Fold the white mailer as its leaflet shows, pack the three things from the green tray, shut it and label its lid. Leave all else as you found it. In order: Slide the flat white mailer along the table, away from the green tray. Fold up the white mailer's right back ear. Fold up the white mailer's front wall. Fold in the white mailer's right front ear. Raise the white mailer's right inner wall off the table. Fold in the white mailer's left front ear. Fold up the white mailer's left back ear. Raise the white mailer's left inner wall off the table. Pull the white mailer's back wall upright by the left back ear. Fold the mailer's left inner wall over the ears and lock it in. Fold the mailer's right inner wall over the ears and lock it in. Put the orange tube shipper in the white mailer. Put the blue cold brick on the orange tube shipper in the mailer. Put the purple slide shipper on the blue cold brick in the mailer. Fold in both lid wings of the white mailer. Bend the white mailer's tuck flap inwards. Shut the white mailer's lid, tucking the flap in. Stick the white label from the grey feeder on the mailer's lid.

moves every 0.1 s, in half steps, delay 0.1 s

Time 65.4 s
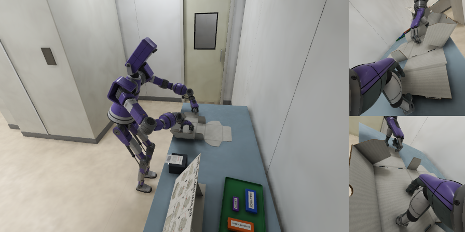C533 R514746567501600501584499554076t516502624i520589626m504596625r487595622e448681497 L539746636507599484467517593032t514486608i516422608m506457574r490460566e465687693

L496466472t505495497
L495466466t505495497
L493470460t505496498
L492476455
L491480451
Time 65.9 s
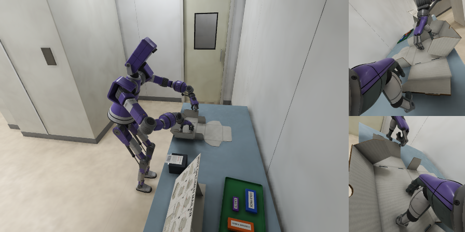C533 R514746567501600500584499554076t515502624i520589626m504596625r487595622e448681497 L538737632507599484467517593028t516483606i516422608m506457574r490460566e465685695

L491486451t503500499
L492492455t502502500
L496498474t501503501
L502504498t500504501
L507510521t500504501
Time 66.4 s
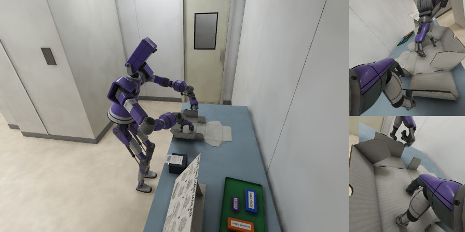C533 R514746567501600501584499554076t516502624i520589626m504596625r487595622e448681497 L536732623506598484467517593026t519481606i516422608m506457574r490460566e467684694

L510516535t500504501
L512528545t500503500
L513540550t499502500
L512546545t498500500e496504501
L508548529
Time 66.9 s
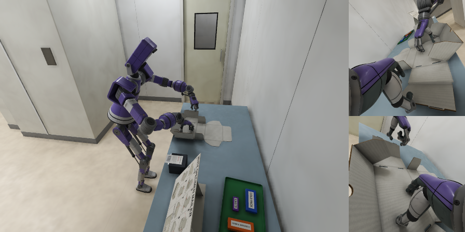C533 R514746567501600501584499554076t516502624i520589626m504596625r487595622e448681497 L538738633506598483467518593031t517485607i516422608m506457574r490460566e465685695

L508548517
L505546505
L504536501
R493538495 L502526500
L501514496
